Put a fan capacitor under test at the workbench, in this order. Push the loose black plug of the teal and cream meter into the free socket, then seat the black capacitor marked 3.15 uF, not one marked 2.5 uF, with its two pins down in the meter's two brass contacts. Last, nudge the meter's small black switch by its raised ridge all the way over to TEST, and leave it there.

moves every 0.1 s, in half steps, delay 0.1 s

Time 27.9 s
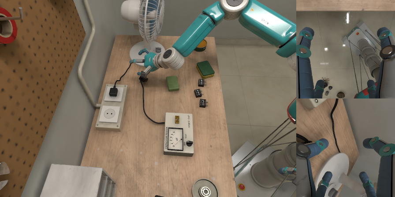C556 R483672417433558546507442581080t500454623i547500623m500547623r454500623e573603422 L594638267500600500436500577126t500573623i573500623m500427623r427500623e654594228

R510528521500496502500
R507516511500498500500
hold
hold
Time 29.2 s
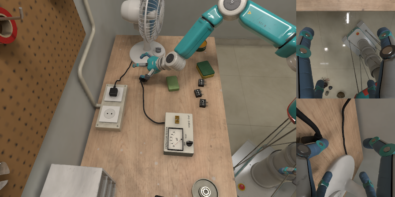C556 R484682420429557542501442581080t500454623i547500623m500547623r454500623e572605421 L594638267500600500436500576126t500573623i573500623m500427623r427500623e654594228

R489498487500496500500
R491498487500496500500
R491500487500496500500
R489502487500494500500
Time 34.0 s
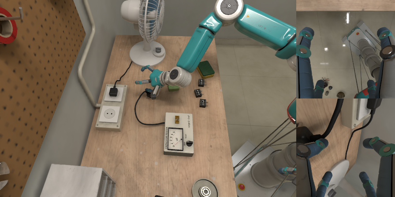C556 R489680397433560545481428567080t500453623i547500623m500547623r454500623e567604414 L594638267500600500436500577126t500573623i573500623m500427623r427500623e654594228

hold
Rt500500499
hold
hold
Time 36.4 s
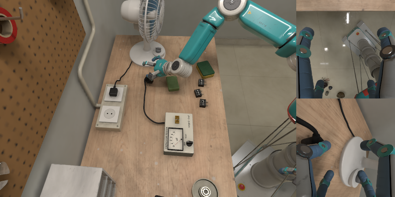C556 R496683419440557557535455582070t500458623i541500623m500541623r459500623e571605421 L594638267500600500436500576126t500573623i573500623m500427623r427500623e654594228

R493508485500500502500
R489502487
R487498489
R487498489
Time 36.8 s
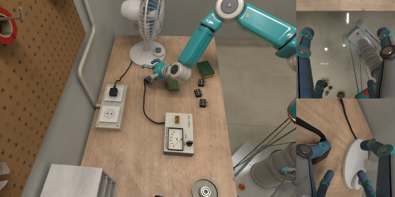C556 R493685416440556557536455582070t500458623i541500623m500541623r459500623e569606417 L594638267500600500436500577126t500573623i573500623m500427623r427500623e654594228

R487500489
R487502489
R487504489
R489504491
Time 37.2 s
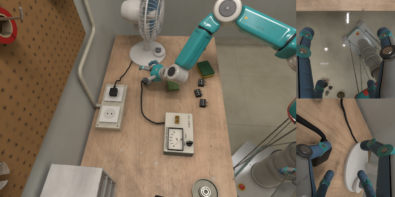C556 R490685413440556557536456582069t500459623i541500623m500541623r459500623e566607415 L594638267500600500436500577126t500573623i573500623m500427623r427500623e654594228

R489506491
R491506491
Rt500498500
R500500500
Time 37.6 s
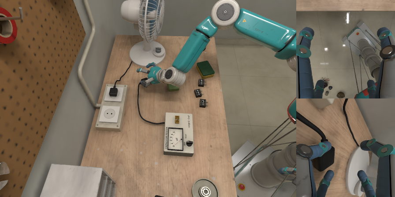C556 R488687411440556557536456582069t500460623i541500623m500541623r459500623e565608412 L594638267500600500436500577126t500573623i573500623m500427623r427500623e654594228

hold
hold
R498500498t500498500
R496500496t500497500
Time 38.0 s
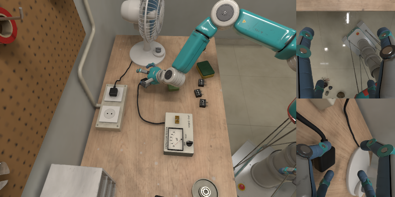C556 R487687411440556557536456582069t500459623i541500623m500541623r459500623e564608412 L594638267500600500436500576126t500573623i573500623m500427623r427500623e654594228

R494502495
R494502495
R498498498496500504500
R502496502493500509500t500498501
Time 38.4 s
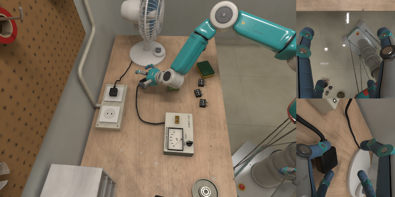C556 R486687410438556556537458583070t500458623i541500623m500541623r459500623e564609411 L594638267500600500436500576126t500573623i573500623m500427623r427500623e654594228

R504494504493496511500
R504494502493492511500
R502494500495486506500
R502496498498480502500
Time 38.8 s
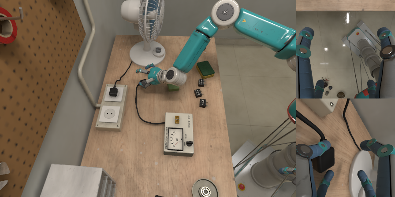C556 R487687410432554550534463587071t500457624i541500623m500541623r459500623e566608415 L594638267500600500436500576126t500573623i573500623m500427623r427500623e654594228

R502498498502480500500
R502498498502482498500t500499500
hold
hold
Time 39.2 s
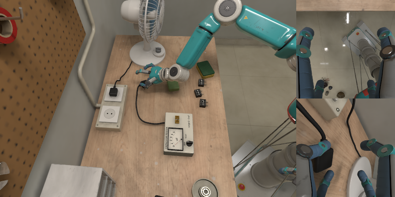C556 R487687409427555541523463590070t500458624i541500623m500541623r459500623e568607418 L594637267500600500436500576126t500573623i573500623m500427623r427500623e654594228

hold
R502500498502504498500
R502500496502512498500
R501500492502516498500
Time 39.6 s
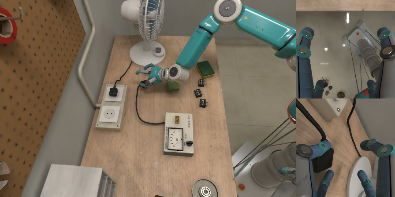C556 R487687409429555545526462589070t500458623i541500623m500541623r459500623e567608416 L595637267500600500436500577126t500573623i573500623m500427623r427500623e654594228

R499502492500518498500e479502470
R499502492500518498500t500499499
R499500492502518498500
R499500492502516498500
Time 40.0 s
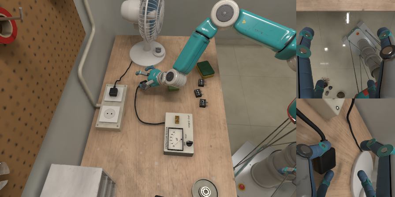C556 R486687407437555554538461584069t500459623i541500623m500541623r459500623e563609410 L594638267500600500436500577126t500573623i573500623m500427623r427500623e654594228

R500500494500514498500
hold
R502498500
Rt500498501
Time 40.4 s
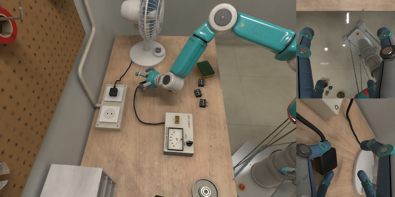C556 R486688406441556558543461582069t500459622i541500623m500541623r459500623e562609408 L594638267500600500436500576126t500573623i573500623m500427623r427500623e654594228

hold
hold
Ri496500500m500496500r504500500
R500500500t500499500i488500500m500488500r512500500
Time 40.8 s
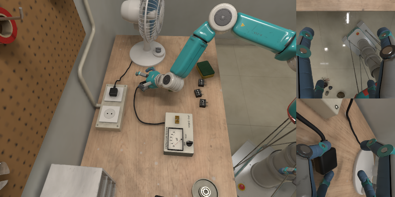C556 R486688406441556558543461582068t500459623i540500623m500540623r460500623e562609408 L594638267500600500436500576126t500573623i573500623m500427623r427500623e654594228

hold
Ri488500500m500488500r512500500
Rt500503500i497500500m500498500r503500500
Rt500514498i487500496m500487496r515500495
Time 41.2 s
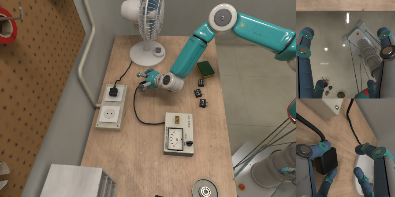C556 R486688406441556558543461582057t500459623i529500623m500529623r469500624e562609408 L594638267500600500436500576126t500573623i573500623m500427623r427500623e654594228

R502498502t500524494i476500489m500476489r526500488
Rt500527491i471500485m500471485r533500483
Rt500527490i479500488m500479488r534500482
Rt500527491i490500496m500490496r535500482
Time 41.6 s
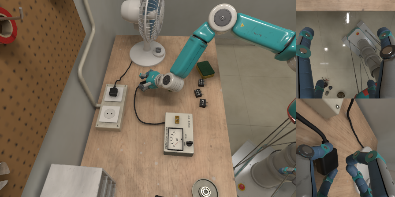C556 R486688406441556558542461582030t500463622i506500612m500507613r469500624e562609408 L594638267500600500436500577126t500573623i573500623m500427623r427500623e654594228

R502494500t500527491i495500499m500494499
R502484500m500494498r536500481
R500472500t500527490i493500496m500493496
R500468500
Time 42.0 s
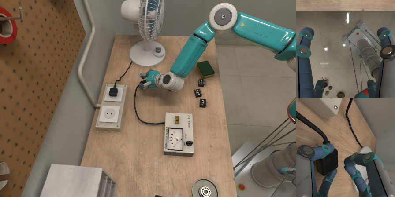C556 R486685406441556558543461582029t500465623i506500614m500507615r468500624e562608409 L594638267500600500436500577126t500573623i573500623m500427623r427500623e654594228

R502470500
R502480502
hold
hold
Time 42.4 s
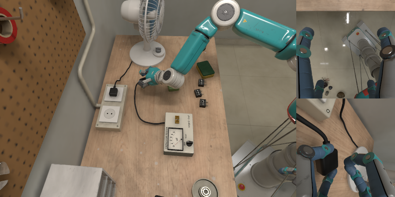C556 R486682406441556558542461582029t500465622i506500614m500507615r468500624e564607410 L594638267500600500436500577126t500573623i573500623m500427623r427500623e654594228

hold
R495466490502496498500
R484436479502490496500
R471428460500474494500
R457436445501460490500
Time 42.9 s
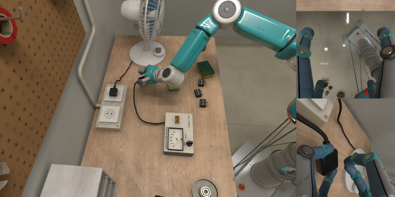C556 R484674403439557555537459584029t500465622i506500614m500507615r468500624e565604412 L594638267500600500436500576126t500573623i573500623m500427623r427500623e654594228

R446450434503452488500
R442464429503448490500
R440476425503446494500e486494473
R439484423506446496500
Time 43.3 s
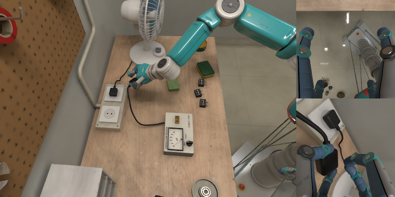C556 R469664386426562528497456590028t500465622i506500614m500507615r468500624e564602408 L594638267500600500436500577126t500573623i573500623m500427623r427500623e654594228

R437494423506446498500
R440506425506448500500m500492495r538500480
R442514429506454502500
R446522434506462503500
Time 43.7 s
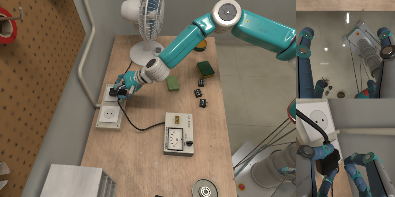C556 R457665370422562505467452581028t500465622i506500614m500507615r468500624e558606398 L594638267500600500436500576126t500573623i573500623m500427623r427500623e654594228

R460526449502476502500
R473526466500490500500
R489516485
R500504496
